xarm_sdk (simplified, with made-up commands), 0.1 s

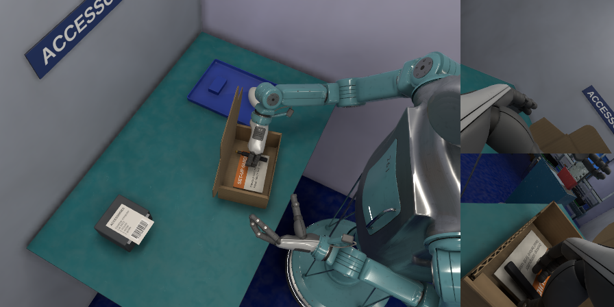R 472 -158 826, 12 0 -99, 6 100 0, 42, tips 15 18 124, 21 78 125, 4 73 125. L 399 96 1024, 60 -79 15, -80 -58 12, 96, tips 15 12 123, 21 -106 124, 4 -106 125. Base. Camera 478 452 1902, 6 -49 -87, -98 -17 3
right.set_servo_cartesian([472.3, -158.2, 826.2, 179.8, 7.1, 176.6])
right.set_gripper_position(376)
right.move_thumb(15.0, 17.8, 124.5)
right.move_index(20.6, 78.1, 124.6)
right.move_middle(4.3, 72.6, 125.0)
left.set_servo_cartesian([398.7, 96.1, 1024.0, 39.4, -78.9, 87.2])
left.set_gripper_position(850)
left.move_thumb(15.1, 11.9, 123.1)
left.move_index(21.2, -105.6, 124.3)
left.move_middle(4.1, -106.2, 125.3)
base.move(0.0, 0.0, 0.0)

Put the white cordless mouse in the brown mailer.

right.set_servo_cartesian([472.4, -158.1, 826.4, 179.7, 7.1, 176.6])
right.set_gripper_position(651)
right.move_thumb(15.0, -0.2, 124.5)
right.move_index(20.6, 92.1, 124.6)
right.move_middle(4.3, 91.6, 125.0)
